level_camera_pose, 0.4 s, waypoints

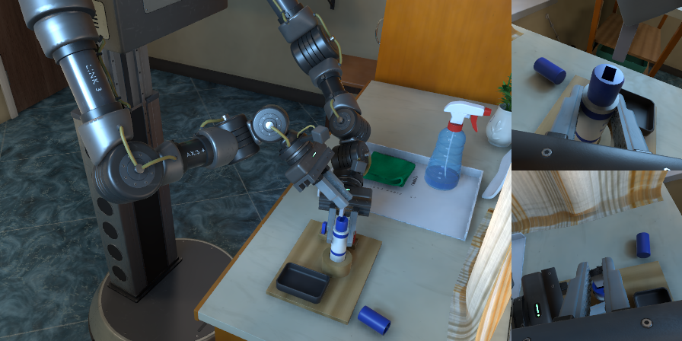R 176 622 790, 69 63 -36, -45 0 -89, 14. L 179 723 786, -21 36 -91, -97 0 22, 31. Base. Camera 827, 0 57 82, 100 0 0
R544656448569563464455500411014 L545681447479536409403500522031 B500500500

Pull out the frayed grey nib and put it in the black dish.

R531660439565568467455500411000 L545681446479536409403500523000
